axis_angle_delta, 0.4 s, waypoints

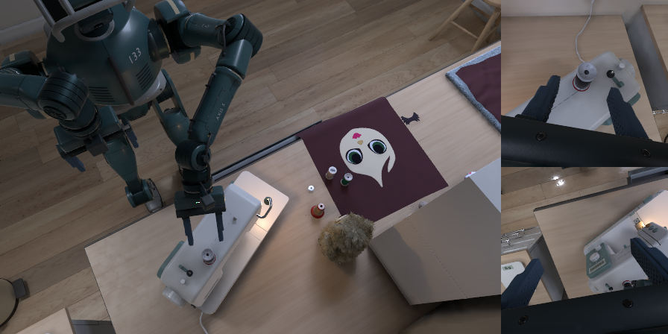R 405 -97 516, 0 0 -100, 0 100 0, 110. L 634 12 368, 65 -25 -71, -35 -94 1, 60. Camera 841 -11 1208, -34 22 -91, 49 87 3

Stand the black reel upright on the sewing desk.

right position: 0.1 0.0 0.0
left position: 3.6 -1.1 -3.7; gripper: 4.6
